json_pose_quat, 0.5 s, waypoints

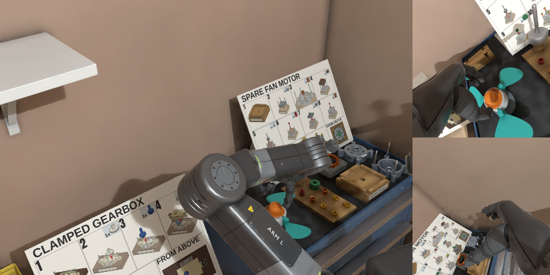R 330 -309 376, 83 35 -43, 38 -92 -1, 96, tips 15 -12 123, 21 106 124, 4 106 125, -13 107 122, -28 104 102. L 445 124 120, 4 1 -100, -95 -30 -4, 58, tips 15 -11 125, 23 -83 126, 6 -84 126, -9 -40 64, -21 -40 58. Base. Camera -369 597 886, 80 -28 -53, -35 -94 -3
{"right": {"position": [0.330, -0.309, 0.376], "rotation": [0.108, -0.831, -0.161, -0.522], "gripper": 0.096, "thumb": [0.015, -0.012, 0.123], "index": [0.021, 0.106, 0.124], "middle": [0.004, 0.106, 0.125], "ring": [-0.013, 0.107, 0.122], "little": [-0.028, 0.104, 0.102]}, "left": {"position": [0.445, 0.124, 0.120], "rotation": [0.014, -0.807, 0.590, -0.012], "gripper": 0.058, "thumb": [0.015, -0.011, 0.125], "index": [0.023, -0.083, 0.126], "middle": [0.006, -0.084, 0.126], "ring": [-0.009, -0.040, 0.064], "little": [-0.021, -0.040, 0.058]}, "base": [0.000, 0.000, 0.000]}

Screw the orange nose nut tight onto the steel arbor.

{"right": {"position": [0.329, -0.308, 0.376]}, "left": {"position": [0.429, 0.128, 0.160], "rotation": [0.101, -0.604, 0.784, -0.099], "gripper": 0.057, "middle": [0.006, -0.083, 0.126], "ring": [-0.010, -0.040, 0.066], "little": [-0.022, -0.039, 0.060]}}
